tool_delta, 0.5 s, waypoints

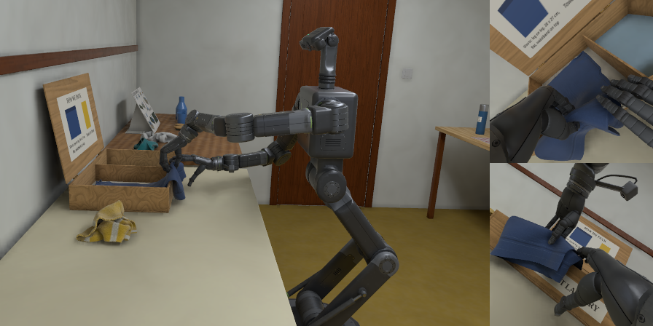R -232 560 2003, -72 63 -28, -59 -78 -23, 96, tips 16 -4 124, 24 122 115, 4 125 121, -15 121 115, -33 113 96. L -268 509 1907, 4 100 0, 100 -4 7, 6, tips 15 -33 125, 21 -54 126, 4 -55 126, -13 -57 122, -27 -53 109. Base. Camera 1447, 1 24 97, 100 -5 0

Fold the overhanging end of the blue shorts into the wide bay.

R513501467490497502480t499502501i497465510m500466504r502466506l505475513 L500493495480500501494t503475491i499514495m500507497r501502499l500501500 B500500500
